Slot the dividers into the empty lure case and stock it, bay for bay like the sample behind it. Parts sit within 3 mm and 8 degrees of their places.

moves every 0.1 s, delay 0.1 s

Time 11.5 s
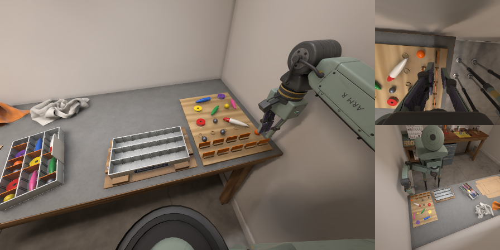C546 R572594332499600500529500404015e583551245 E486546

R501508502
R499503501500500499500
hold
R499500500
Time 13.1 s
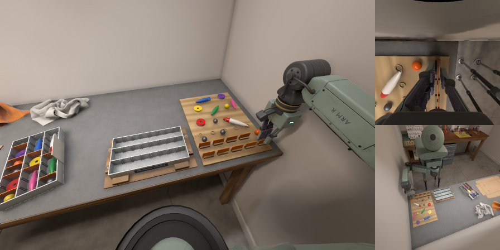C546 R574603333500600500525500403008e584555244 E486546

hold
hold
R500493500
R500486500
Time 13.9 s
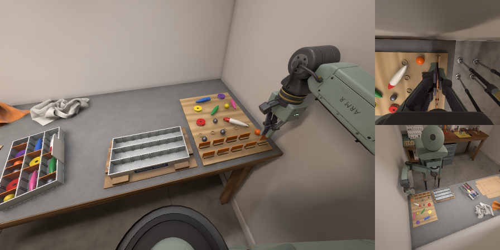C546 R572594333500600500527500404002e583551245 E486546

R457496504499478500500
R447499505499473500500
R443500506500470501500e499501523
R443501505500470501500e497499526
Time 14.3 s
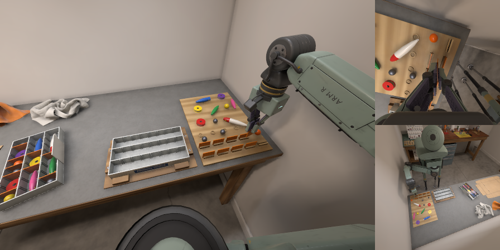C546 R555590335501600500555499416002e582550252 E486546

R443500505500471501500
R441500506500470501500
R443500506500470501500
R443500505500471501500
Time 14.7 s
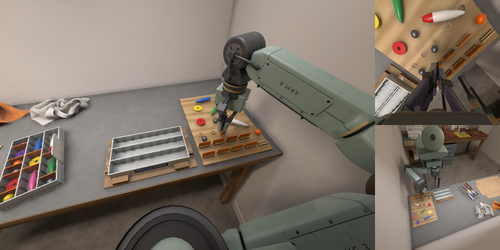C546 R530590337501600500586500449002e580549265 E486546

R442500505500471501500
R443501505500470500500e481497544
R445500506501471500500e478496542
R449500505504474501500e479500537
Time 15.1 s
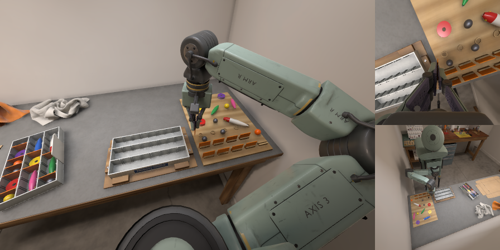C546 R505590339501600500600499492002e574549284 E486546

R461503504507480502500e489504522
R474506503510486503500
R488507502507494502500
R497506501503498501500
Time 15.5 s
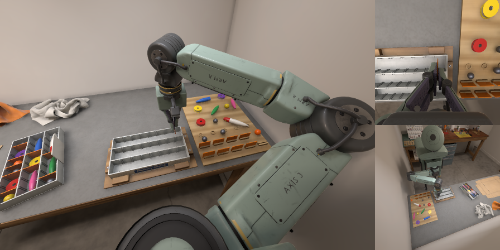C546 R487592341498600509597500523002e568550295 E486546

R500504500
hold
hold
hold
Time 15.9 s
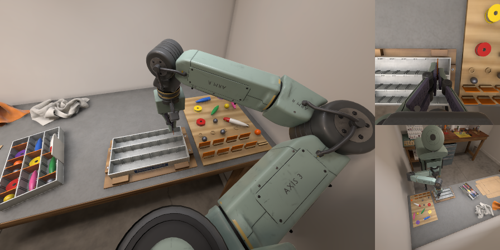C546 R486594341497599512597500525002e568551295 E486546

R500503499
R500506498
R501505498499501500500
R501503498497501499500
R500504500494500498500
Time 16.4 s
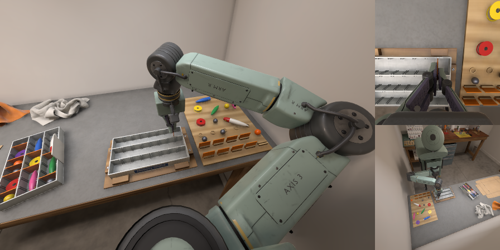C546 R487595341497599511597500524002e568552295 E486546

R499506503492500498500
R499509503493500499500
R499510502496500499500
R500509501
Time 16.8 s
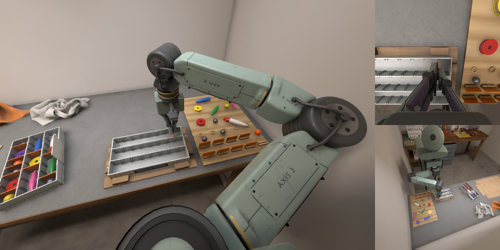C546 R486598341499600502597500524002e566552299 E486546

R500507501
hold
hold
hold
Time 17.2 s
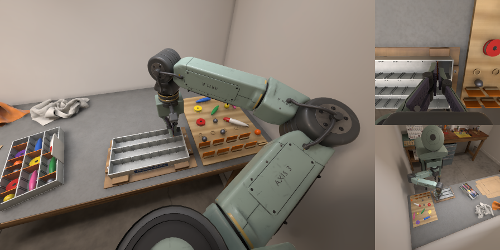C546 R486601342500600500597500524002e565553300 E486546

R500500500500500500510
hold
hold
hold
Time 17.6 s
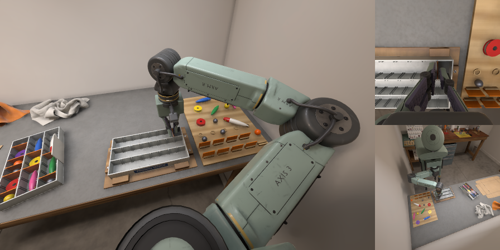C546 R486601342500600500597500524013e566553300 E486546

hold
hold
hold
hold
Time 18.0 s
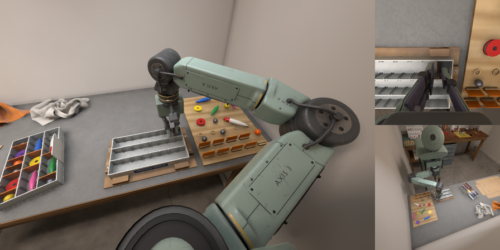C546 R486601342500600500597500524016e566553300 E486546

hold
R500494500
R502488499500502500500
R506486497500509500500
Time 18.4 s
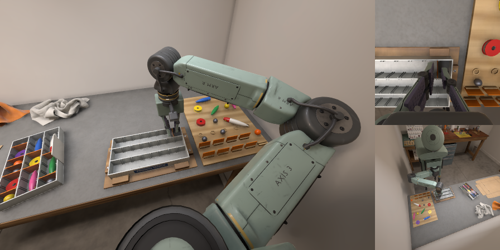C546 R486599342500600500597500524016e565553300 E486546

R512488496500517500500
R517493493500526500500
R521498492500531500500
R523499491499534500500e512487471
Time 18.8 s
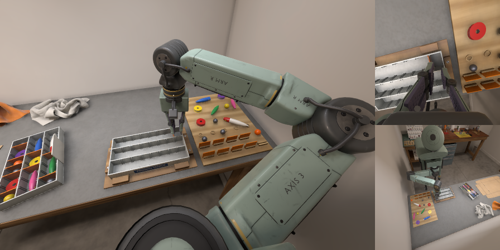C546 R492595339500600500600500494016e568549294 E486546

R523500491499534500500
R523500491500535500500
R523500491500535500500
R523500490500534500500e511504477
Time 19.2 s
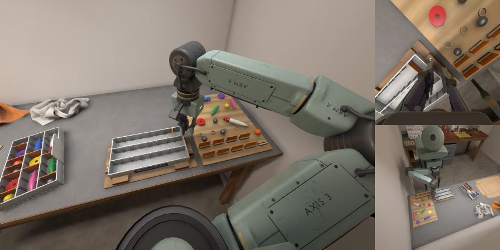C546 R502595335500600500583500445016e573544282 E486546

R523500490500534500500e511507478
R523500492500533500500e507498475
R521501492499531500500e504491473
R517504493499525500500e503495479
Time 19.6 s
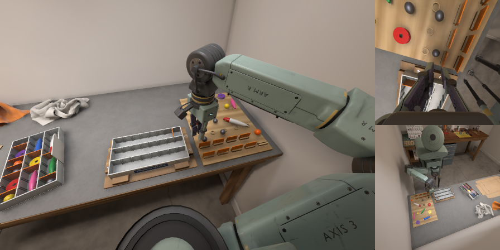C546 R512595331500600500546501411016e577544270 E486546

R512507495500517499500e505506489
R506508498500510499500e506513499
R502507499e505513503
R500505500e503508503
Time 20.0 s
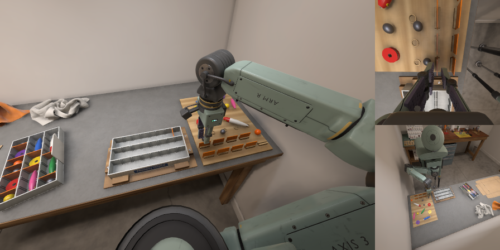C546 R517598330500600500524500403016e579546265 E486546

hold
hold
hold
R500505500
R500510501
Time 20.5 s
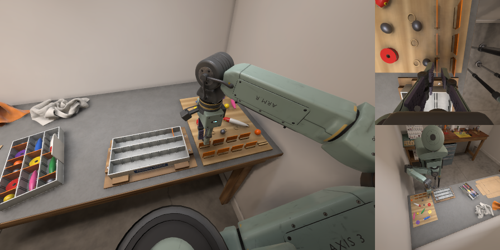C546 R517599330500600500525500403016e580548266 E486546

R500510501
R500507501
R500503500
hold
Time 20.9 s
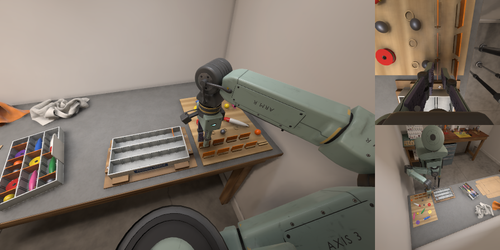C546 R517602330500600500525500403016e580549266 E486546

R500500500500500501484
hold
R500500500500500500500
hold
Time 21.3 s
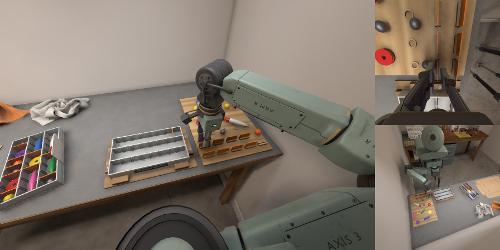C546 R517603330499600500525500403007e580550266 E486546

hold
hold
hold
hold
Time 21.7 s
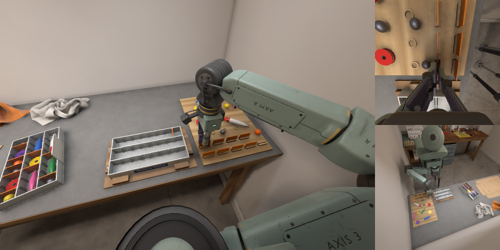C546 R516603330500600500525500403002e580550266 E486546

R500493500
R500485500
R500477500500499500500
R499472499500497500500
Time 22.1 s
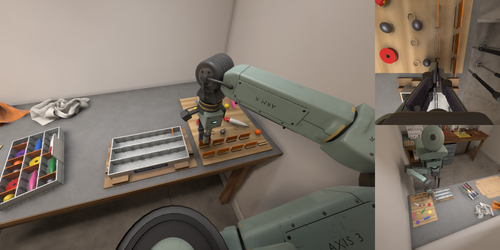C546 R517598330500600500525500403002e580548266 E486546

R495478497500490500500
R490489495500482500500
R486497493500474500500
R483500492500469500500
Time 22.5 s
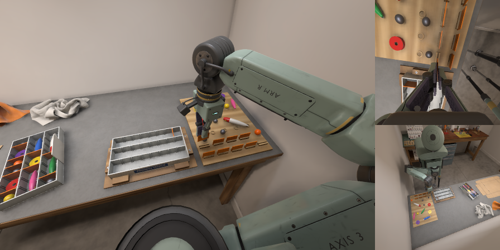C546 R514590328500600500544500410002e579547267 E486546

R482500491499466500500e499510517
R481500490499465500500e497506516
R481500490500465500500e496497509
R481501490500466500500e495497510
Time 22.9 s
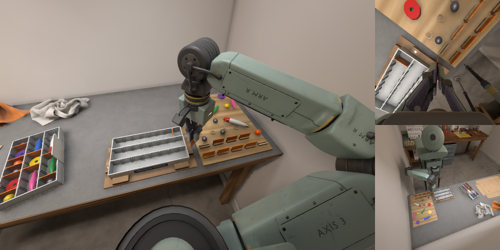C546 R506590324500600500582500443002e578551274 E486546

R481500490500466500500e496505516
R482500491500466500500e496502514
R482500491501466500500e495495509
R483500492503468500500e497500509
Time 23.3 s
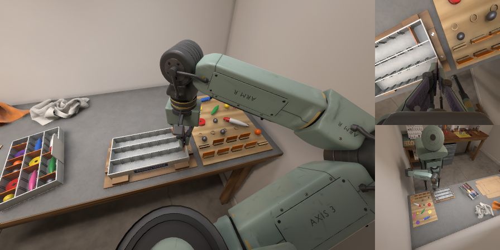C546 R498590320500600501600500491002e576550280 E486546

R487503494507475501500
R491506497509484502500
R496507498507492502500
R499507499
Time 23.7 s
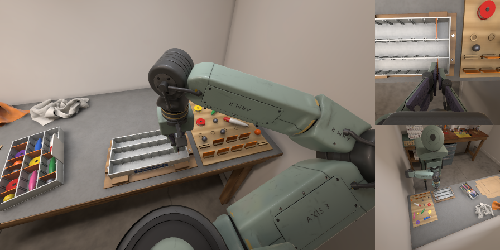C546 R492592318497599512597500524002e577554282 E486546

hold
hold
hold
R501503499
R501506498
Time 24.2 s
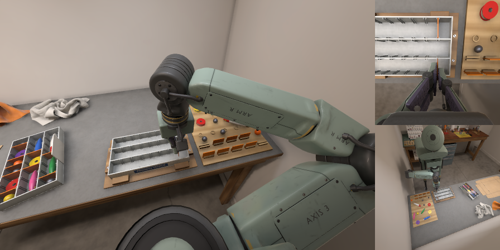C546 R492593318497599512597500525002e577555282 E486546

R501506498499500500500
R500503498498500499500
R500504500495500499500
R499506502492500498500
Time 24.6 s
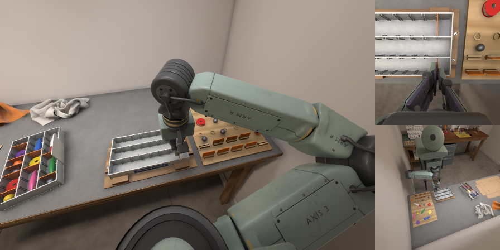C546 R493595317498599510597500525002e577556282 E486546

R499509503492500498500
R499510502
R500509501499500500500
R500507501499500500500
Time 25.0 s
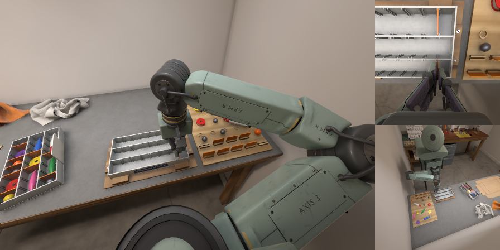C546 R492599318500600501597500524002e575556286 E486546

hold
hold
hold
R500500500500500500510
